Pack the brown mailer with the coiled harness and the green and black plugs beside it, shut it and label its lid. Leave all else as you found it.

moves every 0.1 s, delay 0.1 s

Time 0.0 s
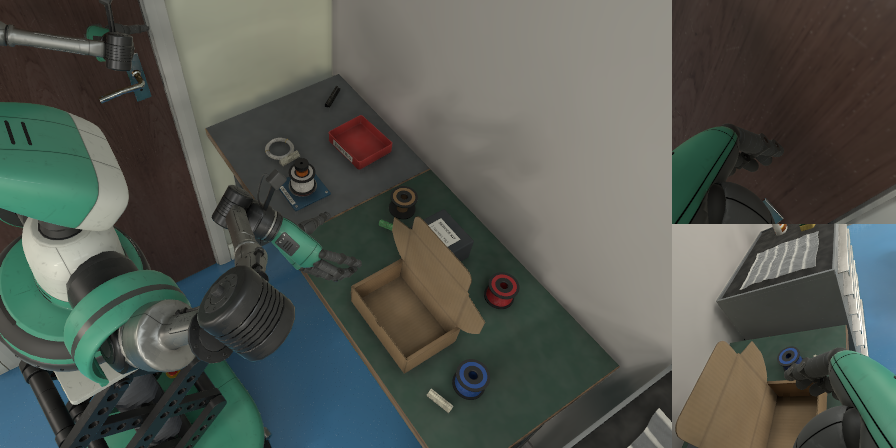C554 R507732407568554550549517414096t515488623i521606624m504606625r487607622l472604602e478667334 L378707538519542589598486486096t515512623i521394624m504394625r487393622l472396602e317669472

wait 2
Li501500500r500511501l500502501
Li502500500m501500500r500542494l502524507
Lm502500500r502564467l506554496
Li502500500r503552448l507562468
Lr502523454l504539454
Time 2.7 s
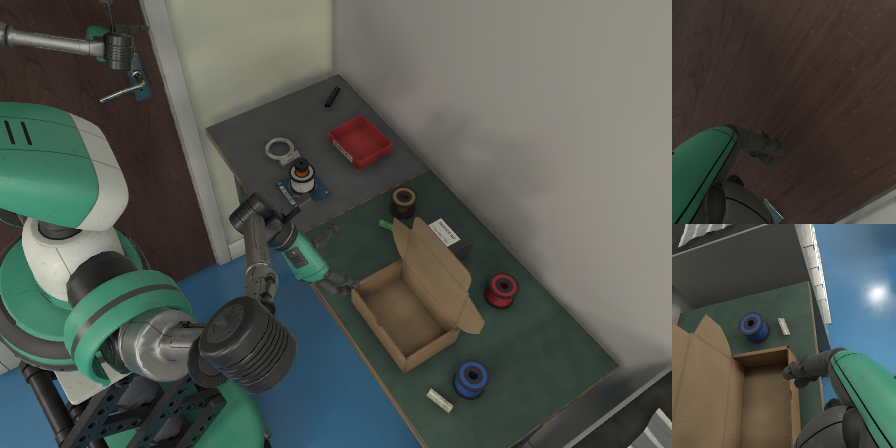C554 R508742403559561553528547416096t515488623i524605624m506606625r490540566l478539560e479672325 L378707538519542589598486486096t515512623i524395624m506394625r490460566l478461559e317669472

R494527502531517532500e501529464
R491523510535518534500e500535464
R490517518539520536500e499542465
R492508526543523537500e499549467
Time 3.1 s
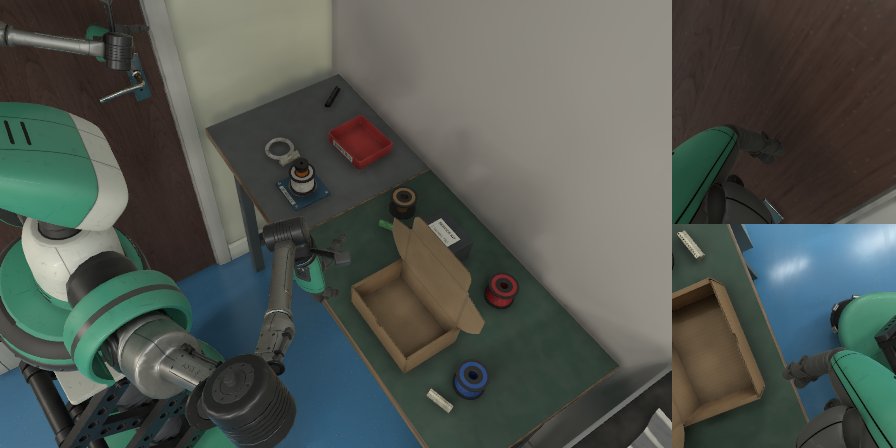C554 R504752406544557569478582447096t515488623i524605624m506606625r490540566l478539560e479684311 L378707538519542589598486486096t515512623i524395624m506394625r490460566l478461559e317668472

R497498531546525539500e498553471
R503490532547526540500e497557477
R511485531547528541500e496561484
R519484528545530542500e496565492
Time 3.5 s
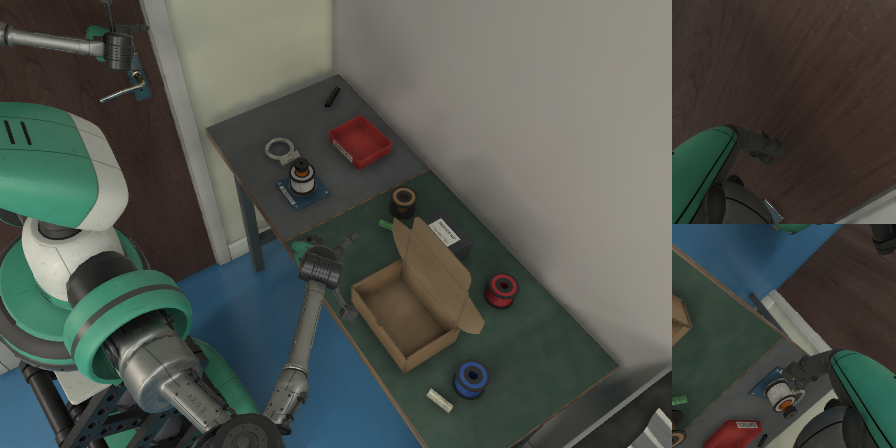C554 R504749420546532583424563518096t515488623i524605624m506606625r490540566l478539560e479704299 L378707538519542589598486486096t515512623i524395624m506394625r490460566l479461559e317668472

R527486524542530542500e496565497
R530493520539529543500e497563507
R530503517534528543500
R527515516529527542500
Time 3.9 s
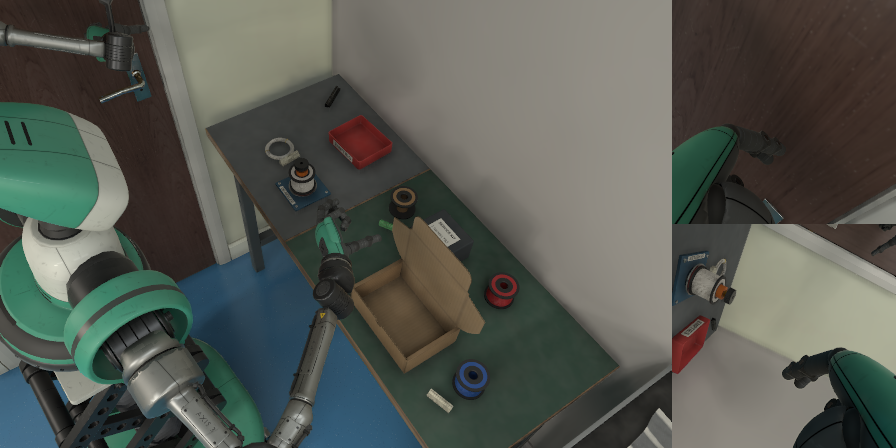C554 R516744429564522574428483568096t515488623i524605624m506606625r490540566l478539560e477730298 L378707538519542589598486486096t515512623i524395624m506394625r490460566l479461559e317669472

R521523517524524541500
R513530519519521539500e495546526
R504534520515517536500e495541527
R497535521510514533500e495534526
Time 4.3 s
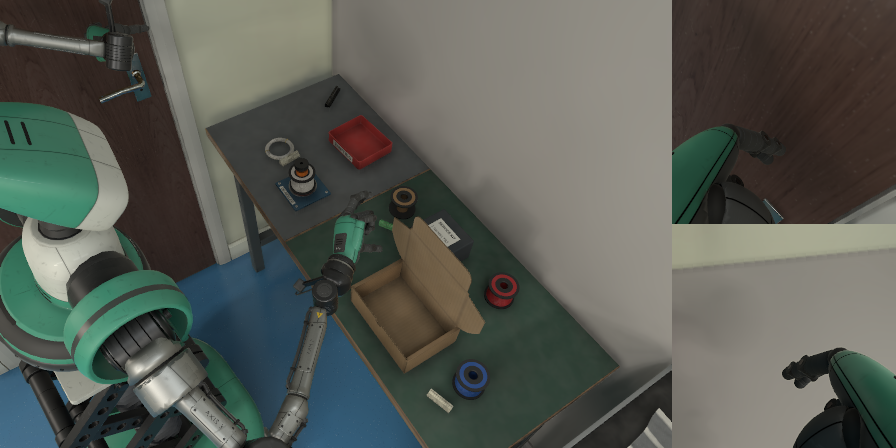C554 R524755437567542561479431570096t515488623i524605624m506606625r490540566l478539560e476751307 L378707538519542589598486486096t515512623i524395624m506394625r490460566l479461559e317668472

R492533521507511528500e496527525
R489528519505508523500
R487523516503505518500
R489516512501503513500
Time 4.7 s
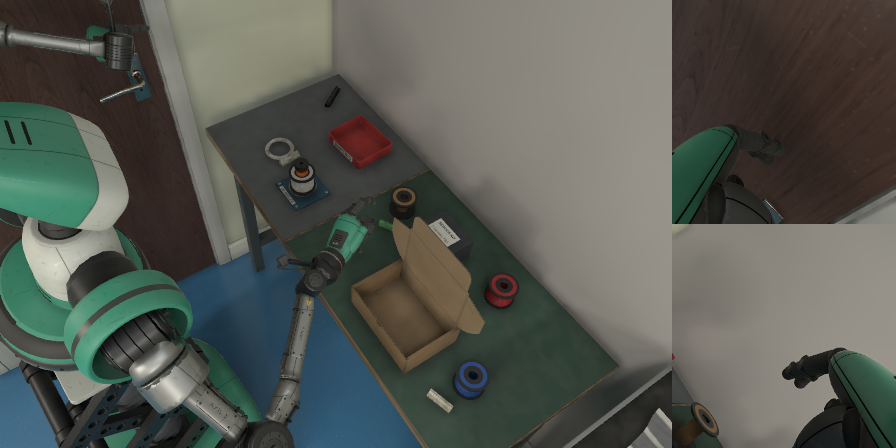C554 R520769445554561558518424563096t515488623i524605624m506606625r490540566l478539560e474764317 L378707538519542589598486486096t515512623i524395624m506394625r490460566l479461559e317668472

R493509507500502508500
hold
hold
R500499500500500500500
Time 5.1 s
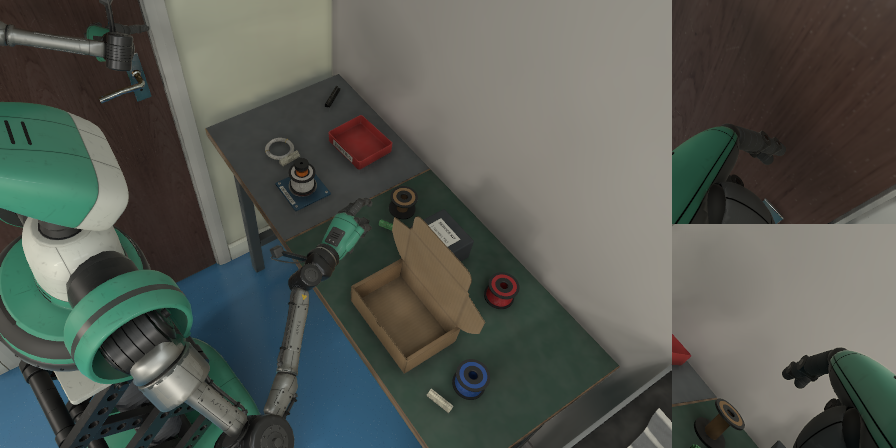C554 R517773448549566557527427562096t515488623i524605624m506606625r490540566l478539560e473767321 L378707538519542589598486486096t515512623i524395624m506394625r490460566l479461559e317669472

R500500500
hold
L501502500499500499500
L504508500497501497500
L509517500493503493500e498507506
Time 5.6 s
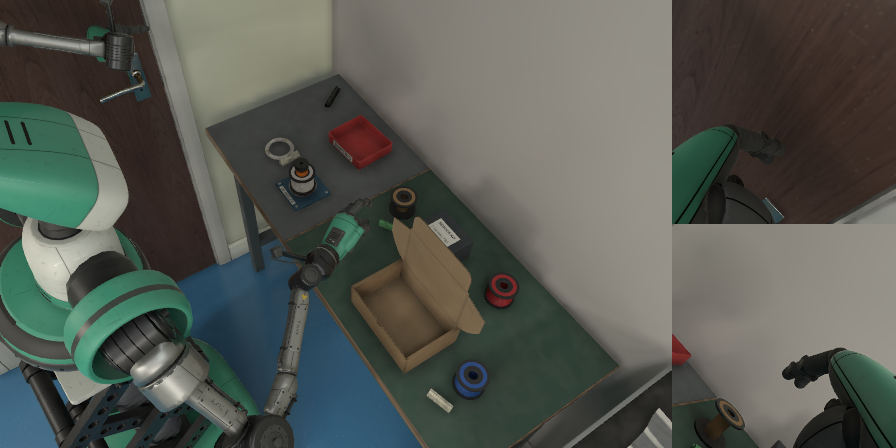C554 R517773448549566557527427562096t515488623i524605624m506606625r490540566l478539560e473767321 L379708538519543588598485486096t515512623i524395624m506394625r490460566l479461559e317669472

L515529500488504489500e497511510
L522538498483505485500e497517515
L530546493478506480500e496522519
L537551486474506475500e495527520
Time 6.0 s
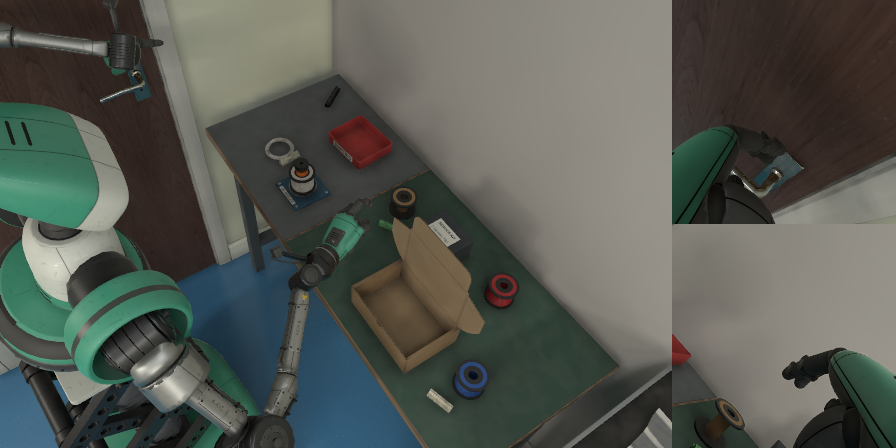C554 R517773448549566557527427562096t515488623i524605624m506606625r490540566l478539560e473767321 L387722537534554577592464485096t515512623i524395624m506394625r490460566l479461559e316673477

L544552479471505471500e495532522
L552550470467504466500e496539523
L559542463464501462500e496543522
L563531459460498460500e498548521
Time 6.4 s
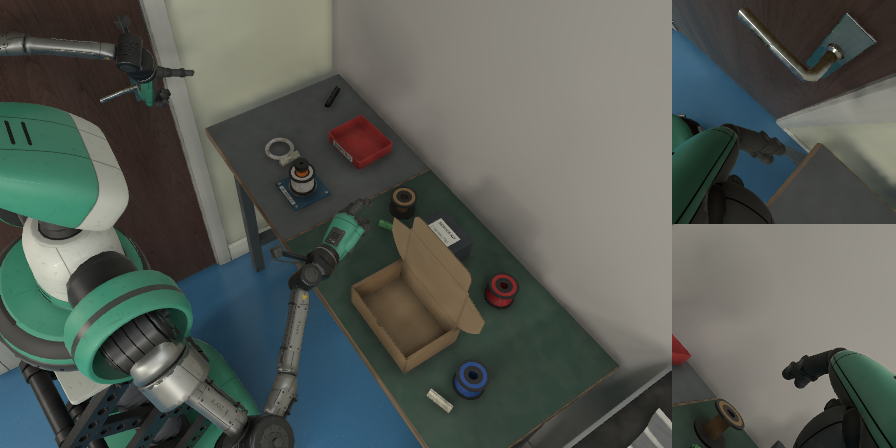C554 R517772448549566557527427562096t515488623i524605624m506606625r490540566l478539560e473767321 L408743526565558549565424504096t515512623i524395624m506394625r490460566l479461559e315686486

L565518458457494458500e500554519
L564504462454490457500e501557515
L560491470451486458500
L554481482449482459500e506561506
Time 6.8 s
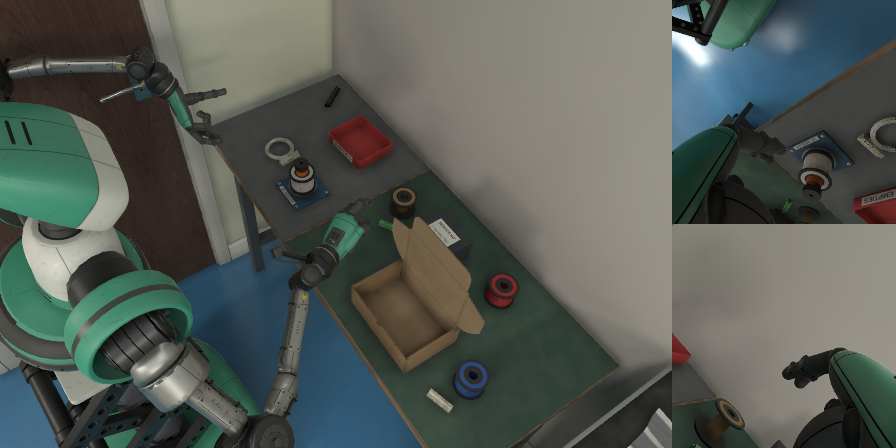C554 R517773448549566557527427562096t515488623i524605624m506606625r490540566l478539560e473767321 L436749510590532529509421560096t515512623i524395624m506394625r490460566l479461559e315708494

L546478498448478462500e509560501
L536481514447474466500e511560496
L527490526446473470500e513561491
L518502535446472475500
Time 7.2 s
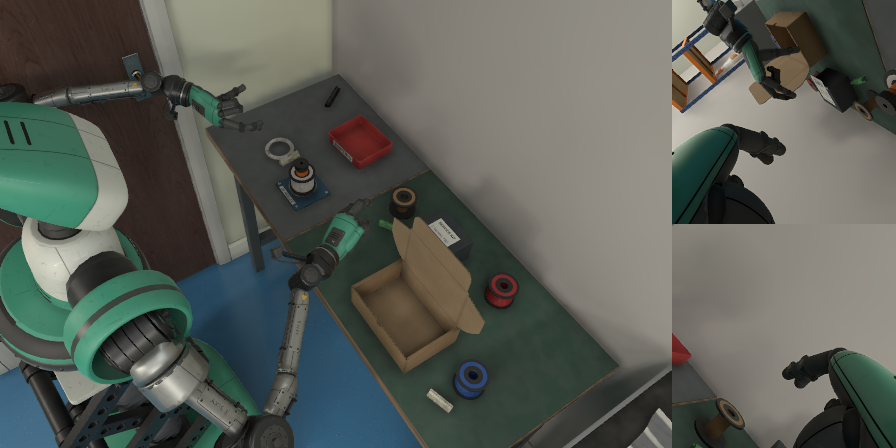C554 R517773448549566557527427562096t515488623i524605624m506606625r490540566l478539560e473767321 L453740512589510545455492589096t515512623i524395624m506394625r490460566l479461559e318733495

L510517539446472479500
L504531537448473484500
L501542531451475488500
L499549523455477492500e515540476
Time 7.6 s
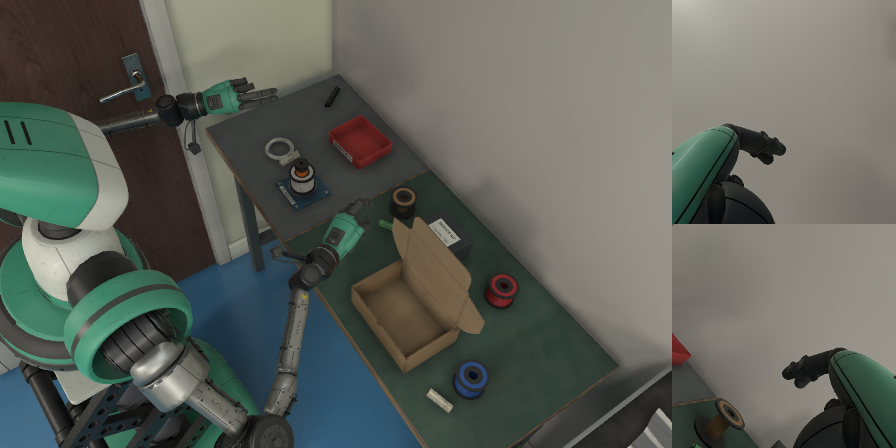C554 R517773448549566557527427562096t515488623i524605624m506606625r490540566l478539560e473766321 L456749528572530563436564543096t515512623i524395624m506394625r490460566l479461559e324755488

L498554514458479495500
L498553506463483497500
L498548500469486499500
L498541496474489500500
